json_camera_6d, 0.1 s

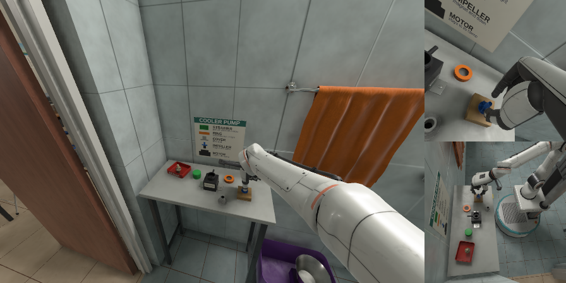R 168 208 696, 2 86 52, 37 -49 79, 15, tips 22 41 177, 22 92 178, 9 62 105, -14 57 94, -31 55 85. Camera 586, 0 -89 -46
{"arm": {"position": [0.168, 0.208, 0.696], "rotation": [-0.930, -0.178, 0.322, 0.367, -0.487, 0.793], "gripper": 0.015, "thumb": [0.022, 0.041, 0.177], "index": [0.022, 0.092, 0.178], "middle": [0.009, 0.062, 0.105], "ring": [-0.014, 0.057, 0.094], "little": [-0.031, 0.055, 0.085]}}

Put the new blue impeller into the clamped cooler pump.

{"arm": {"position": [0.167, 0.214, 0.700], "rotation": [-0.930, -0.179, 0.322, 0.368, -0.488, 0.792], "gripper": 0.000, "thumb": [0.022, 0.052, 0.177], "index": [0.023, 0.079, 0.178], "middle": [0.009, 0.062, 0.105], "ring": [-0.014, 0.057, 0.094], "little": [-0.030, 0.055, 0.085]}}
